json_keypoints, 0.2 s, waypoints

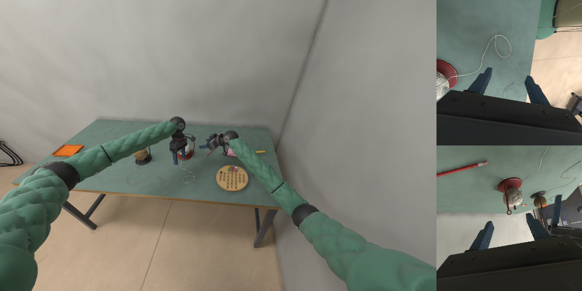R 905 50 168, 44 73 -52, -85 53 3, 69. L 789 194 146, -32 4 -95, -88 35 32, 71. Camera 152 -2 789, 76 -4 -65, -4 -100 0
{"right": {"points": [852.0, -37.6, 229.9, 942.9, 26.2, 166.2, 867.3, 74.0, 169.0]}, "left": {"points": [827.7, 188.9, 259.7, 748.8, 209.5, 160.6, 829.1, 177.7, 131.9]}}

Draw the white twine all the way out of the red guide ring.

{"done": true}
